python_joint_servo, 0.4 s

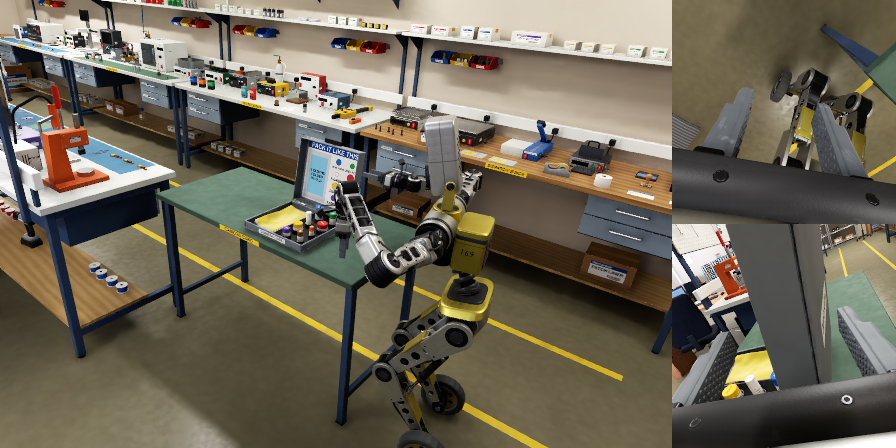R joints 99 96 -101 140 -6 -45 102, 468 -338 268, 100 -2 4, -1 -99 -16, 86. L joints 146 79 -109 120 118 -115 61, 290 339 251, 0 0 -100, 26 -97 0, 51. Torso joints 317. Base. Camera -231 1607 1019, 36 -82 -44, -90 -42 5
right.servo_j([1.728, 1.672, -1.763, 2.441, -0.100, -0.791, 1.783])
right.gripper.move(0.086)
left.servo_j([2.542, 1.374, -1.905, 2.093, 2.062, -2.009, 1.060])
left.gripper.move(0.051)
torso.move(0.317)
base.move(0.000, 0.000, 0.000)

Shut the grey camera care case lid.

right.servo_j([1.728, 1.651, -1.761, 2.424, -0.098, -0.795, 1.784])
right.gripper.move(0.083)
